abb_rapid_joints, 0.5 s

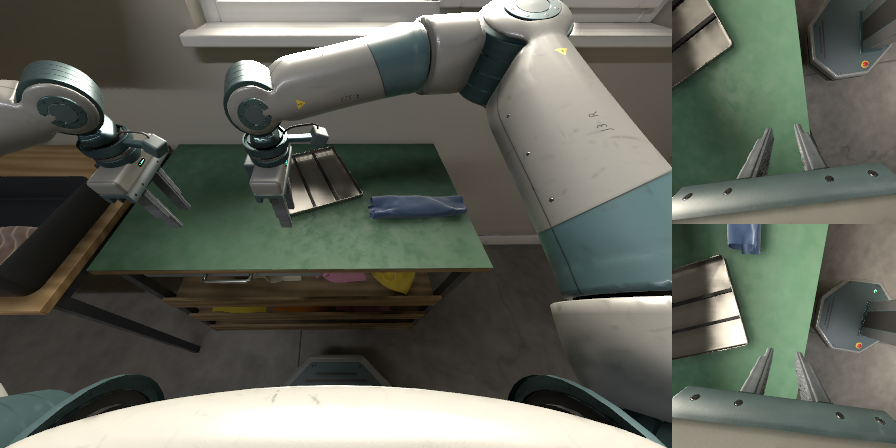R joints 105 2 -94 107 -81 83 14, 464 114 161, 8 1 -100, -100 0 -8, 40. L joints 100 70 -89 130 95 -94 -31, 462 363 161, 8 0 -100, -100 0 -8, 39. Torso joints 635. Base. Head 0 52. Camera 130 3 553, 61 0 -79, 0 -100 0
T_ROB_R: MoveAbsJ [105.0,2.2,-94.3,107.0,-81.4,82.9,14.1], vmax, fine, tool0;
T_ROB_R: g_MoveTo 39.5;
T_ROB_L: MoveAbsJ [100.3,70.4,-89.3,129.5,95.2,-93.7,-30.6], vmax, fine, tool0;
T_ROB_L: g_MoveTo 39.4;
Set_torso [635.3];
Set_base [0.0,0.0,0.0];
Set_head [0.1,52.0];

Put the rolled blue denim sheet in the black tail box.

T_ROB_R: MoveAbsJ [103.9,21.1,-95.6,116.3,-82.1,84.2,4.0], vmax, fine, tool0;
T_ROB_L: MoveAbsJ [100.1,49.3,-91.0,126.6,95.7,-90.8,-12.2], vmax, fine, tool0;
Set_base [0.0,-0.1,0.0];
Set_head [0.2,52.0];
